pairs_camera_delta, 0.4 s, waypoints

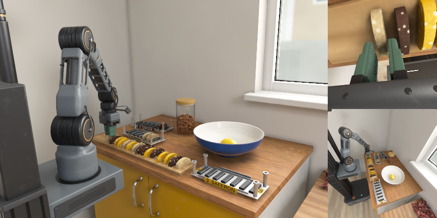R -256 115 1250, 3 97 23, 73 14 -67, 19. Base. Camera 1362, -3 -97 -24

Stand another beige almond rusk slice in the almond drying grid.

position x=+3 y=+16 z=+7 rotation rx=+0.0 ry=+0.3 rz=-0.2 grip=-7 | base forward=+0 left=+0 turn_left=+0.0
